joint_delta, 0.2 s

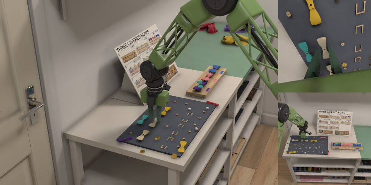R joints -10 40 104 0 36 74, 837 136 29, 0 0 -100, -90 -43 0, 23. Torso joints 532. Base. Camera -325 1056 910, 72 -52 -45, -60 -80 -3

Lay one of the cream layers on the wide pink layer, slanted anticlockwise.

R500507504498487501500 B500500500
